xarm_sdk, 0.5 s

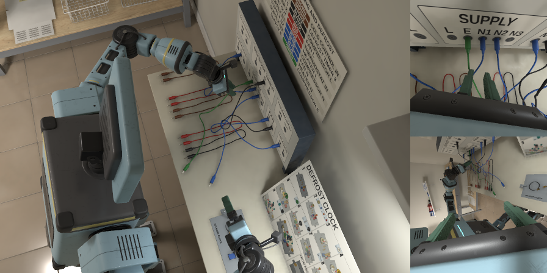R 407 -232 388, 2 84 -55, 23 -53 -81, 110. L 594 311 130, 51 -12 -85, -22 -98 0, 23. Base. Camera 257 -527 1623, 10 41 -91, 96 -29 -2
right.set_servo_cartesian([406.6, -232.0, 387.6, -123.9, -11.6, 6.6])
right.set_gripper_position(850)
left.set_servo_cartesian([593.8, 311.3, 130.4, 179.8, -31.3, -12.6])
left.set_gripper_position(181)
base.move(0.0, 0.0, 0.0)

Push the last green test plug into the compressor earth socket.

right.set_servo_cartesian([406.6, -231.9, 387.7, -123.9, -11.7, 6.6])
left.set_servo_cartesian([487.5, 255.0, 88.4, 179.7, -31.1, -46.7])
base.move(0.1, 0.0, 0.0)
